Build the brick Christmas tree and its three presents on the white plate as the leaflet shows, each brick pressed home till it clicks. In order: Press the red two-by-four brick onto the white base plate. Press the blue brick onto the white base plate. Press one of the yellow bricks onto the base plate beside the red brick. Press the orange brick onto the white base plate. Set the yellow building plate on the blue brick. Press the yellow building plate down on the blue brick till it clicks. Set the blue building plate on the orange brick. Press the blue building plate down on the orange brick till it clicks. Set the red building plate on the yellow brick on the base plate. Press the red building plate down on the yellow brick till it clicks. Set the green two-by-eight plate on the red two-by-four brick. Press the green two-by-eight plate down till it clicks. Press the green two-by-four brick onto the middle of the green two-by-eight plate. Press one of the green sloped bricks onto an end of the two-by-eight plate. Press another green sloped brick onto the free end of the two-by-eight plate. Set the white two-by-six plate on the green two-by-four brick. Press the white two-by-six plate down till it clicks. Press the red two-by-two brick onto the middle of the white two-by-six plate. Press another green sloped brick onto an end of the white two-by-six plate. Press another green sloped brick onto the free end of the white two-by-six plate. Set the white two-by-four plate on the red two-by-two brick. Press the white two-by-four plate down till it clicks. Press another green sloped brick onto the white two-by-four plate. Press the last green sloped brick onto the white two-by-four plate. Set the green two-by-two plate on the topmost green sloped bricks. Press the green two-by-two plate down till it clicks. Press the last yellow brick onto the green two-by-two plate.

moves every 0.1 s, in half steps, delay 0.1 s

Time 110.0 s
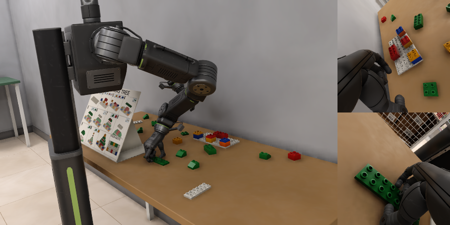C515 R477629547499600500423499436021t513515590i514560590m505537563r492533555l482533550e525544513 L514601626501600500425500566028t513489590i513433592m505463563r492466555l482467550e440518669

Ri500496501
Ri500496501
Rt500501500i500499500m500500499
Rt501506499i501495498m500500497r500501499l500500499
Rt501511498i502492496r500500497l500500498
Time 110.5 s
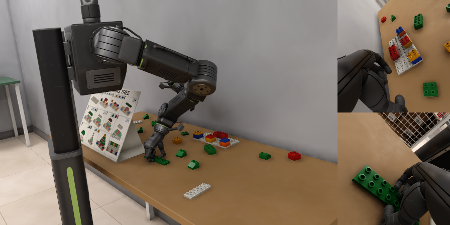C515 R477630547500600500423500436019t513515590i514556590m505537562r492533555l482533550e525544513 L514601626501600500425500566028t513489590i513433592m505463563r492466555l482467550e440518669

Rt501511498i502491496m500500497l501500498
Rt501511498i502487496m500500497r500500498l501500498
Rr500500498l501501498
Rm500500497r500500498l500500498
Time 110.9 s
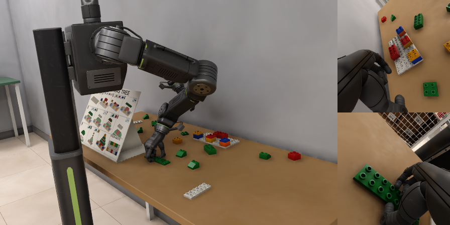C515 R477629547500600500423500436017t514518590i515557591m506537558r492533552l483533547e525544513 L514601627501600500425500566028t513489590i513433592m505463563r492466555l482467550e440518669

Rt500511497r500500498l500500498
hold
Rm500500498r500500498l500500498
hold
hold
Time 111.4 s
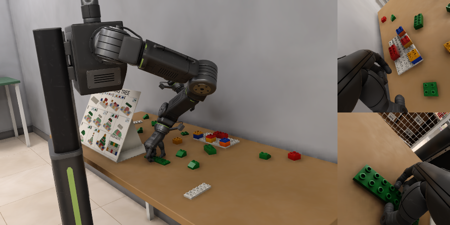C515 R477629547500600500423500436017t514518591i515557591m506537554r492534548l482533544e525544513 L514601626501600500425500566028t513489590i513433592m505463563r492466555l482467550e440518669

Rm500501498r499501499l500501499
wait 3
R498504496r500501499l500501499
R498496496
R498488496
R498478496
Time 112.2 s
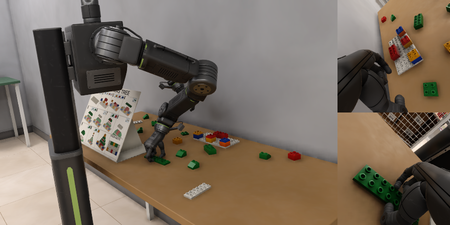C515 R477629547500600500423500436017t514518591i515557592m506538553r492535547l482535543e525544513 L514601626501600500425500566028t513489590i513433592m505463563r492466555l482467550e440518669

R498470498
R498460498
R500456498
R500464498
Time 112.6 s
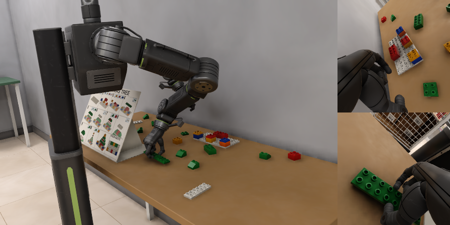C515 R477623547500600500423500436017t514518592i515556592m506538553r492535547l482535542e526541512 L514601626501600500425500566028t513489590i513433592m505463563r492466555l482467550e440518669

R498478498
hold
hold
hold
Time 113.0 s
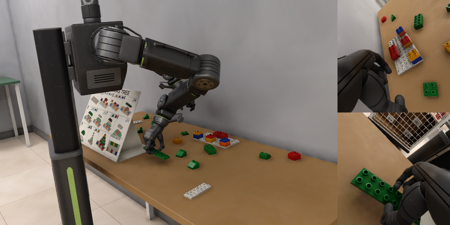C515 R477621547500600500423500436017t514518592i515556592m506538553r492535547l482535542e527539512 L514601626501600500425500566028t513489590i513433592m505463563r492466555l482467550e440518669

hold
Rt501511495r500501500 Lt500500501i500499501
Lt501503506i501494507m499499509
Lt502510511i502486512m499490527
Lt501517512i505482511m499465540
Lt499518507m501454533
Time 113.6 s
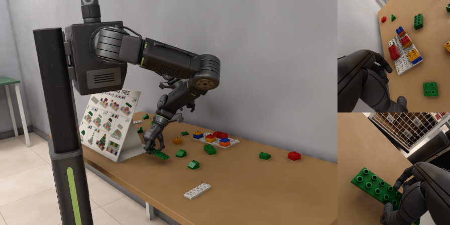C515 R477621547500600500423500436017t514518592i515557592m506538553r492536547l482535542e527539512 L514601626501600500425500566042t514495599i514422602m504460581r492466555l482467550e440518669

Lt500512501i505496501m501458515
Lt499505499i503498499m501476502
Li502498499m500489499
Lm500496500
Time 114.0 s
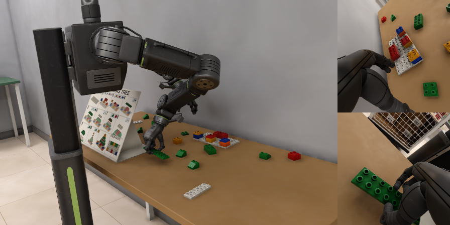C515 R477621547500600500423500436017t514518592i515557592m506538553r492536547l482535542e527539512 L514601626501600500425500566081t514510603i519413604m505413605r492466555l482467550e440518669

hold
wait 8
R500496498 Lt500498501i500501501
R500476498500504498500 Lt500489502i500510502m500506500
R502454498500512498500 Lt500485501i500516501m500512500
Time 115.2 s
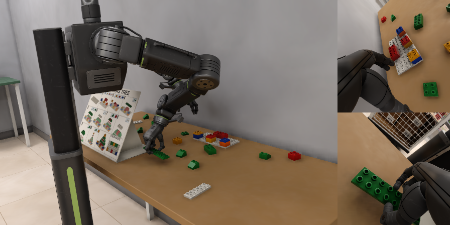C515 R477621547500600500423500436017t514518592i515557592m506538553r492536547l482535542e527539512 L514601626501600500425500566081t513510603i520411604m505411605r492466555l482467550e440518669

R502436500500524498500e517460475 Li500513501m500511500
R506428500500534500500e520454463 Lt500497500i500502500m500510500
R508426502500544500500 Lt500498500i500501500m500505500
R512426505500550500500 Lt500497500i500499500m501500500
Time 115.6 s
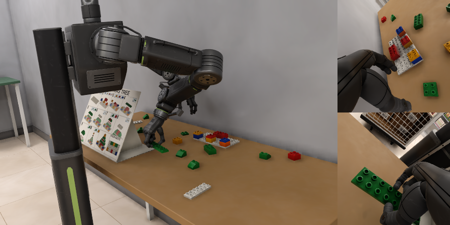C515 R478611547501600500416501446017t514518592i515557592m506538553r492536547l482535542e530532507 L514601626501600500425500566060t513497605i520424606m505424606r492466555l482467550e440518669

R516426507498554500500 Lt500489500i500504500m500501500r500500499l500500499
R520428509498558500500 Lt500499500i500501500m500502500r499500500l501500500
R523428511498562498500 Lt500495500i500502500m500505500
R527430514500566498500e506456436 Lt500505500i500500499m500501500r500500501
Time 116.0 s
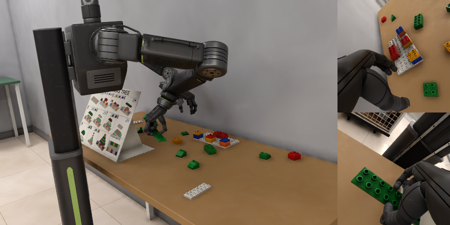C515 R480600549501600499404501473017t514518592i515557592m506538553r492536547l482535542e532526497 L514601626501600500425500566052t513491605i520427606m505426606r492466555l482467550e440518669

R533434516500568498500e504454436
R537438520500570500500
R541442522498572500500 Li500499500
R543446524498574500500
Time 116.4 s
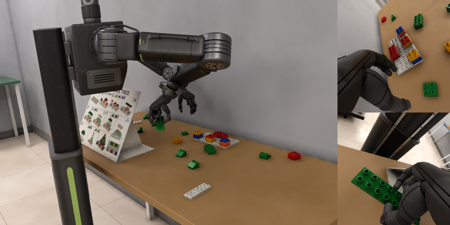C515 R486590552502600498400502509017t514518592i515557592m506538553r492536547l482535542e532519488 L514601626501600500425500566055t513495605i520427605m505426605r492466556l483467550e440518669

R546450529498576500500
R550456531498576500500e494468460
R556462533498578500500e494470464
R558470535498578500500t500511494e495468474
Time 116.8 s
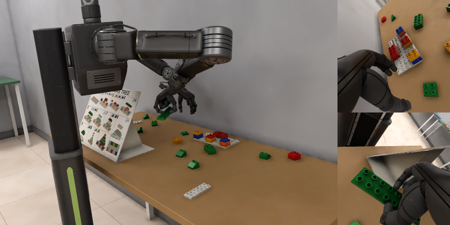C515 R493582556501600495412503548017t514518592i515557592m506538553r492536547l482535542e532515481 L514601626501600500425500566056t513495605i520426605m505426605r492466556l483467550e440519669

R560476537498578500500
R562482538498578500500
R562490540500578500500
R562496540500576500500
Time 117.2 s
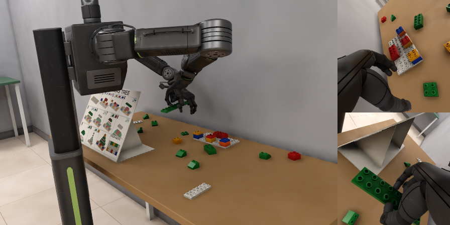C515 R503579562498600493440504580017t514518592i515557592m506538553r492536547l482535542e531511479 L514601626501600500425500566056t513495605i520426605m505426605r492466556l483467550e440518669

R562502541500574500500
R562508541498572500500e505488520
R560514541498572500500e506492528
R560518541498570500500e506502530
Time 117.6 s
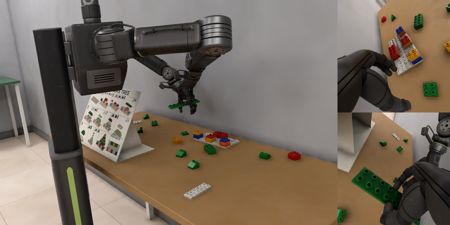C515 R513579569495600493476505597017t514518592i515557592m506538553r492536547l482535542e532509481 L514601626501600500425500566056t513495605i520426605m505426605r492466556l483467550e440519669

R558522541500566500500e508512533
R556526541500564500500
R554528539500560502500
R554536539500558502500
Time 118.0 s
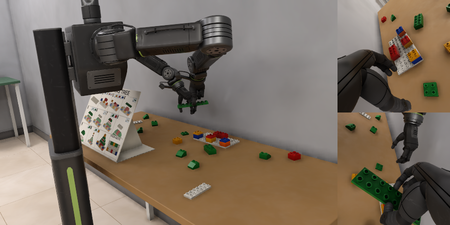C515 R522582575492599494511507599017t514518592i515557592m506538553r492536547l482535542e533511486 L514601626501600500425500566056t513495605i520426605m505426605r492466556l483467550e440518669

R552538539500554502500
R552540537500552500500
R548542537500548500500
R546544535500546500500e500542544
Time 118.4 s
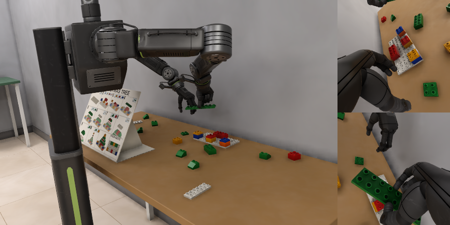C515 R530588581488599496539508592017t514518592i515557592m506538553r492536547l482535542e533518492 L514601626500600500425500566056t513495605i520426605m505426605r492466556l483467550e440518669

R544548535500542502500e497542548
R544550535500540502500e497538552
R542552532500538502500
R540556530500536500500
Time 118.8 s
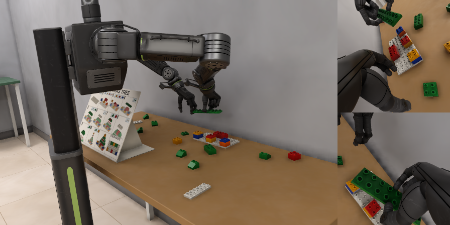C515 R538596587486599499559509580017t514518592i515557592m506538553r492536547l482535542e533523499 L514601626501600500425500566056t513495605i520426605m505426605r492466556l483467550e440518669

R538558530500534500500
R534560528500532500500
R531562526500528500500
R527566522500524500500
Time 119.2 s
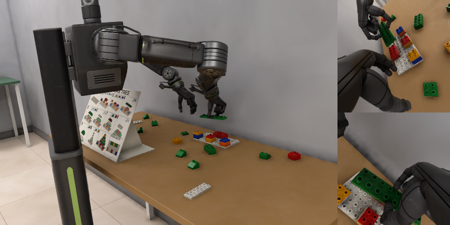C515 R544605592485599501573510568017t514518592i515557592m506538553r492536547l482535542e531531506 L514601626501600500425500566056t513495605i520426605m505426605r492466556l483467550e440518669

R523568517500516500500
R515566513500510500500t499511495
R510548509
hold
